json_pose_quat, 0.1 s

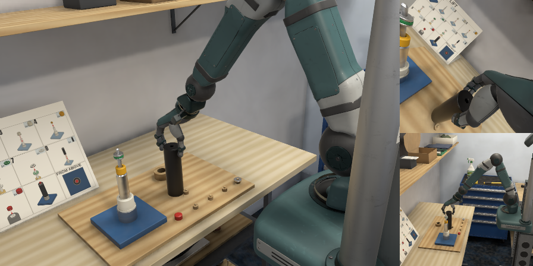R 554 75 162, 0 0 -100, 99 12 0, 56, tips 15 12 124, 21 83 125, 4 83 125. Base. Camera -250 625 665, 70 -57 -43, -65 -76 -5
{"arm": {"position": [0.554, 0.075, 0.162], "rotation": [0.001, 0.662, 0.750, -0.001], "gripper": 0.056, "thumb": [0.015, 0.012, 0.124], "index": [0.021, 0.083, 0.125], "middle": [0.004, 0.083, 0.125]}, "base": [0.000, 0.000, 0.000]}

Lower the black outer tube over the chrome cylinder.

{"arm": {"rotation": [0.000, 0.661, 0.751, 0.000], "gripper": 0.047, "thumb": [0.015, 0.017, 0.124], "index": [0.021, 0.078, 0.125], "middle": [0.004, 0.078, 0.125]}}
